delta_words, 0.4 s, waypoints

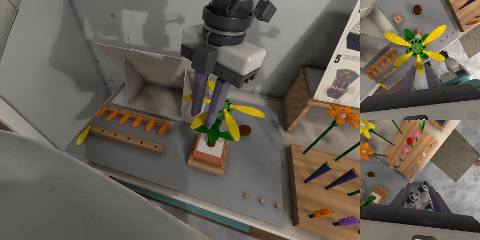R 390 228 14, 0 100 0, 20 0 -98, 63. L 51 282 247, -8 99 -7, 67 0 -75, 31. Base. Head 28 50. Camera 1331, 0 77 64, 100 0 0

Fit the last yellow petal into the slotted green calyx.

L left 2 up 10 away 1 B500500500
